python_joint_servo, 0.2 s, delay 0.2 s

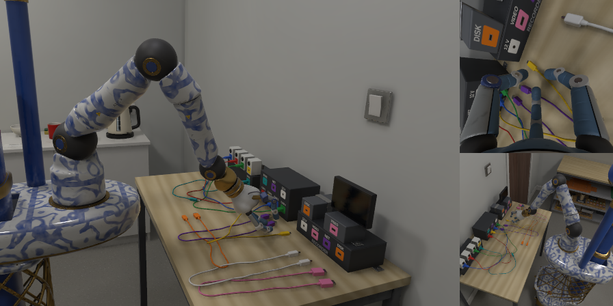R joints 47 43 27 123 4 -26 151, 576 -178 54, 69 -12 -71, -70 10 -70, 32, tips 0 -24 146, 21 12 146, -21 12 147. Torso joints 513. Base. Camera 59 -1051 547, 38 88 -27, 92 -39 4
arm.servo_j([0.823, 0.756, 0.476, 2.154, 0.065, -0.450, 2.628])
arm.gripper.move(0.032)
arm.move_thumb(0.000, -0.024, 0.146)
arm.move_index(0.021, 0.012, 0.146)
arm.move_middle(-0.021, 0.012, 0.147)
torso.move(0.513)
base.move(0.000, 0.000, 0.000)

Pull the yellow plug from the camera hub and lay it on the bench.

arm.servo_j([0.814, 0.790, 0.476, 2.097, 0.050, -0.419, 2.613])
arm.gripper.move(0.031)
arm.move_thumb(0.000, -0.023, 0.147)
arm.move_index(0.021, 0.011, 0.146)
arm.move_middle(-0.020, 0.012, 0.147)
